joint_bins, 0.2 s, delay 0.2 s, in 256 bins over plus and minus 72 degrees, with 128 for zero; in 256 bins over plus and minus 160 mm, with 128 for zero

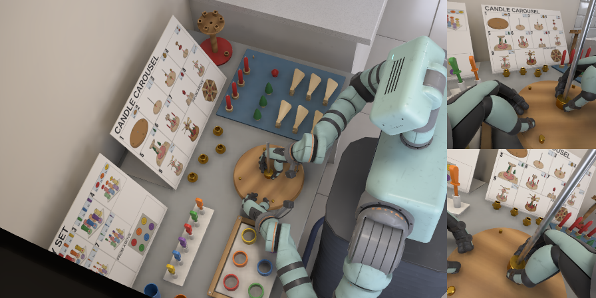R joints 26 21 -61 118 28 -113 138, 364 -9 839, 13 35 -93, 92 -39 -2, 20, tips 13 21 104, 18 54 105, 4 54 106. L joints 5 40 -39 122 33 -46 81, 360 78 840, 0 -70 -72, -100 0 -1, 16, tips 13 -25 105, 18 -54 105, 3 -54 106. Torso joints 287. Base. Camera 105 699 2453, 23 -41 -89, -93 -35 -8

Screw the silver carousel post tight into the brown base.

128 128 128 128 128 128 128 67 127 121 129 129 133 129 128 132 129 128 128 128 128 128 128 128 58 128 128 128 128 128 128 128 128 128 128 128 128 128
